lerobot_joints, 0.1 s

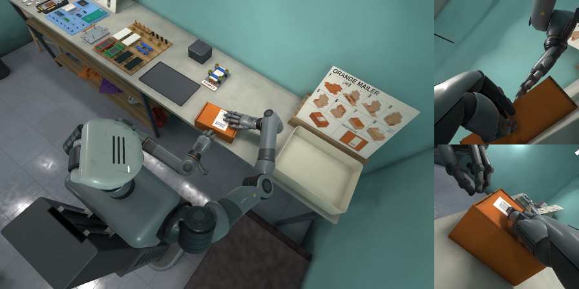R joints 57 32 -43 53 112 -75 -85, 643 -76 829, 2 31 -95, -16 94 30, 27, tips 57 103 74, 33 141 98, 6 151 103, -22 142 100. L joints 30 29 -84 98 -63 -90 107, 498 -1 855, 85 9 -52, -52 -5 -86, 4, tips 17 -35 123, 24 -55 125, 6 -56 125, -13 -40 67. Torso joints 614. Base. Camera 56 -239 1775, 41 19 -89, 58 -81 10
{"right_j1.pos": 57.0, "right_j2.pos": 31.5, "right_j3.pos": -43.0, "right_j4.pos": 53.5, "right_j5.pos": 111.9, "right_j6.pos": -75.3, "right_j7.pos": -85.0, "right_grip.pos": 28, "right_thumb_x.pos": 57.3, "right_thumb_y.pos": 103.0, "right_thumb_z.pos": 73.8, "right_index_x.pos": 33.1, "right_index_y.pos": 141.1, "right_index_z.pos": 98.2, "right_middle_x.pos": 5.6, "right_middle_y.pos": 151.3, "right_middle_z.pos": 103.0, "right_ring_x.pos": -21.7, "right_ring_y.pos": 142.5, "right_ring_z.pos": 99.5, "left_j1.pos": 30.0, "left_j2.pos": 29.0, "left_j3.pos": -84.0, "left_j4.pos": 98.2, "left_j5.pos": -62.5, "left_j6.pos": -90.5, "left_j7.pos": 106.7, "left_grip.pos": 5, "left_thumb_x.pos": 17.2, "left_thumb_y.pos": -34.8, "left_thumb_z.pos": 123.5, "left_index_x.pos": 24.2, "left_index_y.pos": -55.3, "left_index_z.pos": 124.9, "left_middle_x.pos": 5.6, "left_middle_y.pos": -56.1, "left_middle_z.pos": 124.5, "left_ring_x.pos": -13.1, "left_ring_y.pos": -40.0, "left_ring_z.pos": 66.6, "t1.pos": 614.4, "forward.pos": 0.0, "left.pos": 0.0, "turn_left.pos": 0.0}

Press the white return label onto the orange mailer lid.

{"right_j1.pos": 57.2, "right_j2.pos": 33.0, "right_j3.pos": -48.0, "right_j4.pos": 58.7, "right_j5.pos": 109.7, "right_j6.pos": -71.3, "right_j7.pos": -80.4, "right_grip.pos": 9, "right_thumb_x.pos": 57.2, "right_thumb_y.pos": 103.1, "right_thumb_z.pos": 73.8, "right_index_x.pos": 31.4, "right_index_y.pos": 129.2, "right_index_z.pos": 109.2, "right_middle_x.pos": 5.6, "right_middle_y.pos": 131.2, "right_middle_z.pos": 120.0, "right_ring_x.pos": -21.8, "right_ring_y.pos": 141.4, "right_ring_z.pos": 100.7, "left_j1.pos": 30.6, "left_j2.pos": 29.0, "left_j3.pos": -84.3, "left_j4.pos": 94.9, "left_j5.pos": -62.0, "left_j6.pos": -88.5, "left_j7.pos": 110.1, "left_grip.pos": 0, "left_thumb_x.pos": 17.2, "left_thumb_y.pos": -37.9, "left_thumb_z.pos": 123.5, "left_index_x.pos": 23.4, "left_index_y.pos": -50.9, "left_index_z.pos": 124.8, "left_middle_x.pos": 5.6, "left_middle_y.pos": -51.1, "left_middle_z.pos": 124.5, "left_ring_x.pos": -13.3, "left_ring_y.pos": -39.9, "left_ring_z.pos": 66.0, "t1.pos": 614.3, "forward.pos": 0.1, "left.pos": 0.0, "turn_left.pos": -0.1}
